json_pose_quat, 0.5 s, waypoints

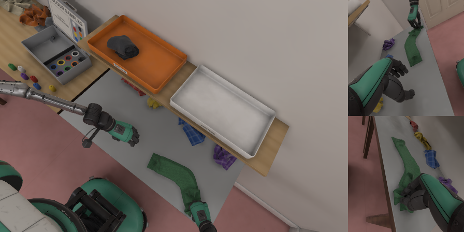R 391 -369 16, 3 2 -100, 65 76 4, 0, tips 16 37 125, 22 51 126, 3 47 125, -12 47 122, -28 49 109. L 433 57 142, -1 0 -100, -34 94 0, 49, tips 15 -15 124, 21 -79 126, 4 -79 126, -13 -80 122, -27 -82 109. Base. Camera 322 -179 978, 38 15 -91, 58 -81 11
{"right": {"position": [0.391, -0.369, 0.016], "rotation": [0.012, 0.344, 0.939, 0.016], "gripper": 0.000, "thumb": [0.016, 0.037, 0.125], "index": [0.022, 0.051, 0.126], "middle": [0.003, 0.047, 0.125], "ring": [-0.012, 0.047, 0.122], "little": [-0.028, 0.049, 0.109]}, "left": {"position": [0.433, 0.057, 0.142], "rotation": [0.004, 0.173, -0.985, 0.000], "gripper": 0.049, "thumb": [0.015, -0.015, 0.124], "index": [0.021, -0.079, 0.126], "middle": [0.004, -0.079, 0.126], "ring": [-0.013, -0.080, 0.122], "little": [-0.027, -0.082, 0.109]}, "base": [0.000, 0.000, 0.000]}

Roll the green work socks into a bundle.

{"right": {"position": [0.394, -0.365, 0.030], "rotation": [-0.006, 0.342, 0.939, -0.019], "thumb": [0.022, 0.081, 0.099], "index": [0.018, 0.025, 0.112], "middle": [0.005, 0.035, 0.118], "ring": [-0.012, 0.046, 0.122]}, "left": {"position": [0.434, 0.056, 0.142], "gripper": 0.050, "thumb": [0.015, -0.014, 0.124]}}
